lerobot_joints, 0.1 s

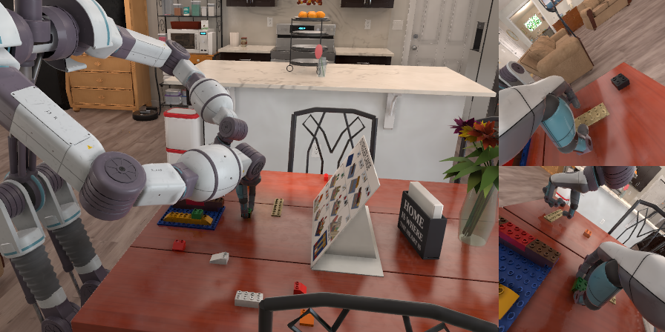R joints 64 9 -82 78 75 -53 -36, 558 259 798, 0 0 -100, -11 99 0, 27, tips 21 33 153, 34 80 154, 9 80 154. L joints 45 74 -70 107 89 -91 -143, 333 467 795, 0 0 -100, 99 11 0, 25, tips 24 -26 133, 25 -90 135, 8 -54 93. Torso joints 551. Base. Camera 905 -961 1452, -25 90 -36, 96 27 1
{"right_j1.pos": 64.4, "right_j2.pos": 8.8, "right_j3.pos": -81.9, "right_j4.pos": 78.3, "right_j5.pos": 75.1, "right_j6.pos": -52.7, "right_j7.pos": -35.7, "right_grip.pos": 22, "right_thumb_x.pos": 21.2, "right_thumb_y.pos": 33.2, "right_thumb_z.pos": 152.7, "right_index_x.pos": 33.6, "right_index_y.pos": 80.2, "right_index_z.pos": 154.5, "right_middle_x.pos": 9.1, "right_middle_y.pos": 80.0, "right_middle_z.pos": 154.3, "left_j1.pos": 45.3, "left_j2.pos": 73.8, "left_j3.pos": -70.0, "left_j4.pos": 106.7, "left_j5.pos": 89.0, "left_j6.pos": -91.3, "left_j7.pos": -142.8, "left_grip.pos": 21, "left_thumb_x.pos": 24.4, "left_thumb_y.pos": -26.3, "left_thumb_z.pos": 132.9, "left_index_x.pos": 24.8, "left_index_y.pos": -90.0, "left_index_z.pos": 135.0, "left_middle_x.pos": 8.1, "left_middle_y.pos": -54.0, "left_middle_z.pos": 93.0, "t1.pos": 551.2, "forward.pos": 0.0, "left.pos": 0.0, "turn_left.pos": 0.0}

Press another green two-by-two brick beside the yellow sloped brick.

{"right_j1.pos": 64.4, "right_j2.pos": 8.8, "right_j3.pos": -81.9, "right_j4.pos": 78.3, "right_j5.pos": 75.0, "right_j6.pos": -52.6, "right_j7.pos": -35.7, "right_grip.pos": 9, "right_thumb_x.pos": 25.9, "right_thumb_y.pos": 68.6, "right_thumb_z.pos": 139.2, "right_index_x.pos": 30.9, "right_index_y.pos": 64.2, "right_index_z.pos": 149.0, "right_middle_x.pos": 8.4, "right_middle_y.pos": 65.4, "right_middle_z.pos": 146.8, "left_j1.pos": 45.3, "left_j2.pos": 73.8, "left_j3.pos": -70.0, "left_j4.pos": 106.7, "left_j5.pos": 89.0, "left_j6.pos": -91.3, "left_j7.pos": -142.8, "left_grip.pos": 21, "left_thumb_x.pos": 24.1, "left_thumb_y.pos": -26.7, "left_thumb_z.pos": 133.6, "left_index_x.pos": 24.8, "left_index_y.pos": -90.2, "left_index_z.pos": 135.1, "left_middle_x.pos": 8.0, "left_middle_y.pos": -54.1, "left_middle_z.pos": 92.6, "t1.pos": 551.2, "forward.pos": -0.1, "left.pos": -0.2, "turn_left.pos": 0.0}
